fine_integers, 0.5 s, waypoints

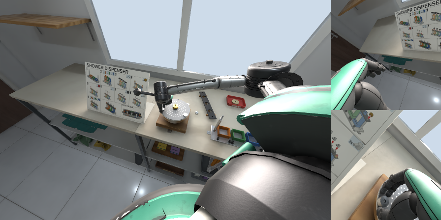R 457 -261 109, 0 0 -100, 77 -64 0, 27, tips 14 26 124, 24 66 125, 6 69 126, -10 42 57, -22 41 52. L 380 196 391, 0 0 -100, -100 0 0, 96, tips 15 12 123, 21 -106 124, 4 -106 125, -13 -107 122, -28 -104 102. Base. Head -32 45. Camera 83 -43 553, 58 -37 -73, -53 -85 2
45749,-26128,10879,-28460,-13275,-45,2685,1363,2555,12431,2378,6591,12487,638,6889,12553,-1030,4192,5672,-2209,4076,5181,38042,19641,39103,22209,-22206,12,9600,1511,1200,12309,2106,-10570,12422,399,-10625,12528,-1252,-10686,12156,-2814,-10441,10219,0,0,0,-5566,7848

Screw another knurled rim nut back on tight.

45469,-26192,10916,-18611,-25234,99,3203,1463,2355,12431,2362,6962,12488,636,7131,12557,-1022,3879,6354,-2161,3870,5892,38040,19633,39114,22218,-22212,7,9600,1511,1200,12309,2106,-10570,12422,399,-10625,12528,-1252,-10686,12156,-2814,-10441,10220,-7,-5,-2,-5570,7841
